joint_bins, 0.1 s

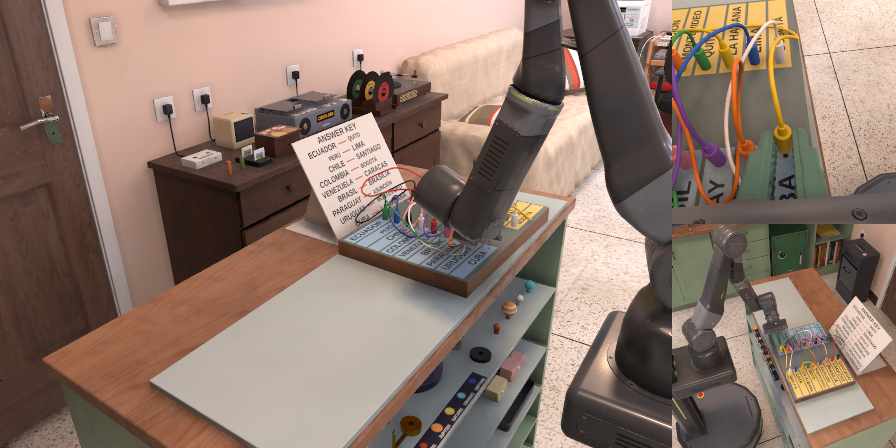R joints -14 37 124 -62 60 158, 397 -123 87, -3 -79 -61, -100 3 0, 12. Torso joints 464. Base. Camera 38 799 562, 56 -71 -43, -80 -60 -4

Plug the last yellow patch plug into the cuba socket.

128 128 129 128 128 129 0 128 128 128 128
